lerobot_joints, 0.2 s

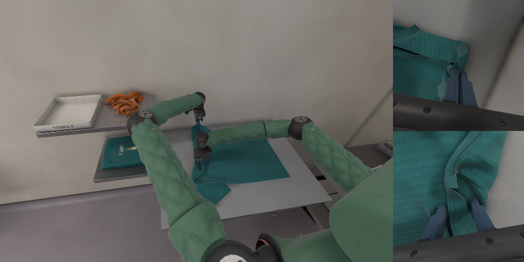R joints 84 5 -108 82 -95 71 -103, 751 203 18, 0 0 -100, -4 100 0, 43. L joints 97 29 -114 70 103 -72 -49, 973 208 154, 1 0 -100, 100 5 1, 3. Torso joints 740. Base. Camera 22 332 966, 73 -9 -67, -11 -99 2
{"right_j1.pos": 84.0, "right_j2.pos": 4.8, "right_j3.pos": -108.0, "right_j4.pos": 81.8, "right_j5.pos": -94.5, "right_j6.pos": 70.9, "right_j7.pos": -103.4, "right_grip.pos": 39, "left_j1.pos": 97.0, "left_j2.pos": 28.8, "left_j3.pos": -114.2, "left_j4.pos": 70.3, "left_j5.pos": 102.6, "left_j6.pos": -72.0, "left_j7.pos": -48.9, "left_grip.pos": 3, "t1.pos": 739.7, "forward.pos": 0.0, "left.pos": 0.0, "turn_left.pos": 0.0}

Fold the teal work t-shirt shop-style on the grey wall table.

{"right_j1.pos": 84.0, "right_j2.pos": 4.5, "right_j3.pos": -107.9, "right_j4.pos": 81.4, "right_j5.pos": -94.4, "right_j6.pos": 71.0, "right_j7.pos": -103.6, "right_grip.pos": 32, "left_j1.pos": 97.0, "left_j2.pos": 28.7, "left_j3.pos": -114.2, "left_j4.pos": 70.2, "left_j5.pos": 102.7, "left_j6.pos": -72.1, "left_j7.pos": -49.0, "left_grip.pos": 0, "t1.pos": 739.7, "forward.pos": 0.0, "left.pos": -0.1, "turn_left.pos": 0.0}
